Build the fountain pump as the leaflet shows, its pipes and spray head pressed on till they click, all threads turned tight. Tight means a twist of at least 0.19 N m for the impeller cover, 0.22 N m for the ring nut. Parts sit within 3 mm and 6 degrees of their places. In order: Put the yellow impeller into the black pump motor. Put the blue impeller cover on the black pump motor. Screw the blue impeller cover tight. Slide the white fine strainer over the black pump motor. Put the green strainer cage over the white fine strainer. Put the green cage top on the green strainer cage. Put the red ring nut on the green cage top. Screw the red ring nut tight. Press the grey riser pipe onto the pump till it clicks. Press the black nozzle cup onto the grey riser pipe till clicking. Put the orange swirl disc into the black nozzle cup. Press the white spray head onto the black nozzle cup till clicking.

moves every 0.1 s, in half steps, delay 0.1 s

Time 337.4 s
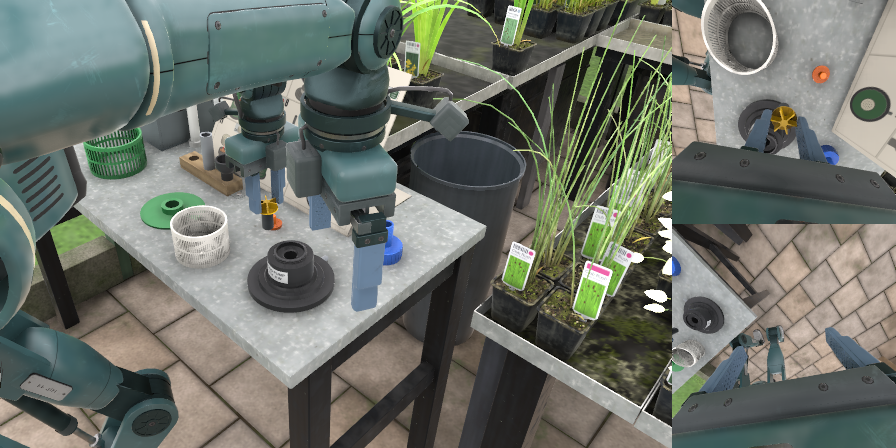C536 R504588355500600501533501406110e459525294 L478631442500600499571500571035e430558500

L541468433500482500500
L541486433500482500500
L531506447500486500500
L519518467500490498500
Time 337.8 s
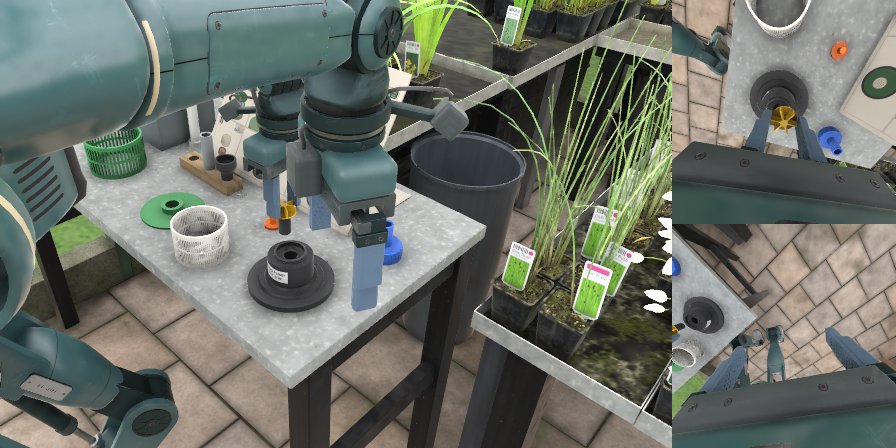C536 R504588354500600501533501406110e459525294 L486626428500600499561501579035e440555489

L508514487
L504504497500498500500
hold
hold
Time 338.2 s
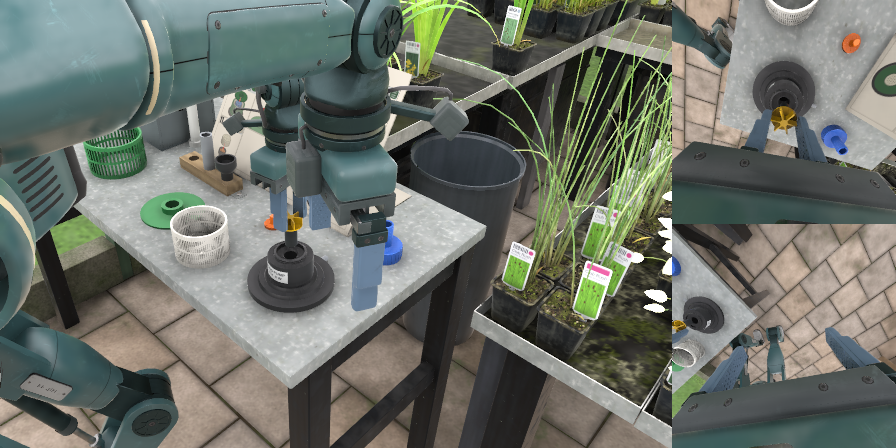C536 R504588355500600501533501406110e459525294 L488628425500600499558501581035e443556485

L498506500
L498514500
L498526502
L500534500e504506497
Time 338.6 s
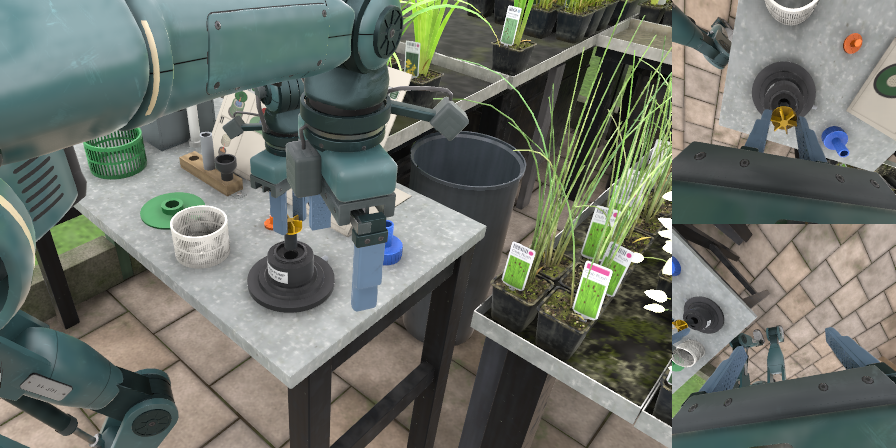C536 R504588355500600501533501406110e459525294 L488630426500600499558501581035e444557485

L500538500500500498500e505508495
L500536500e506514497
L500536500e508520497
L500532500500500500510
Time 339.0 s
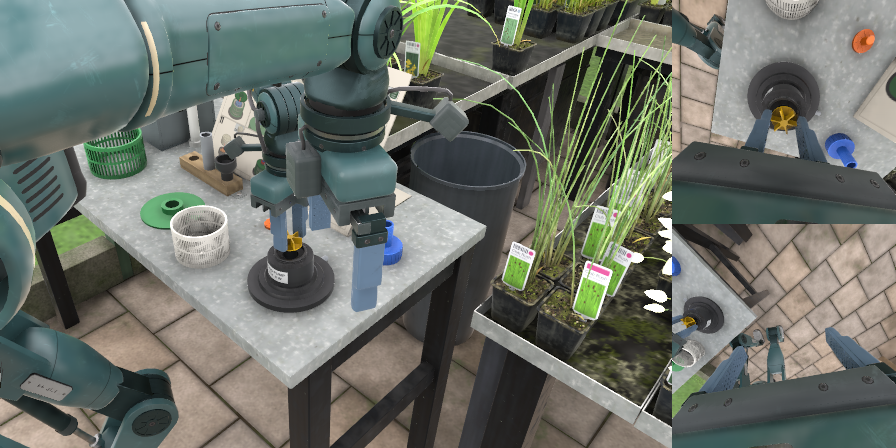C536 R504588355500600501533501406110e459525294 L488639426501600499558500581035e445561484

L500520500
hold
hold
hold
